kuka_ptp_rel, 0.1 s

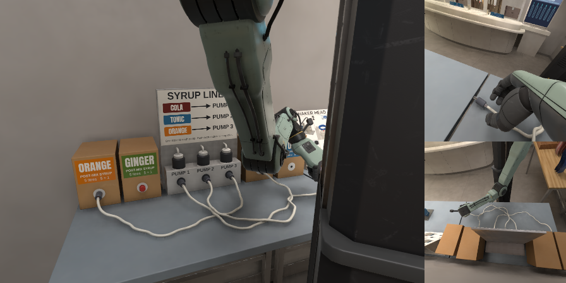R joints 93 33 70 -39 -110 132, -94 -584 68, -22 -30 -93, -67 74 -8, 32, tips 20 30 149, 31 82 150, 8 82 150, -13 48 80. Torso joints 701. Base. Camera -39 344 438, 37 -89 -26, -92 -38 -1

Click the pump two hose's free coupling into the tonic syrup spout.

PTP_REL {A1 0.36, A2 0.76, A3 -1.79, A4 0.35, A5 -0.03, A6 1.80}
GRIP(32.0)
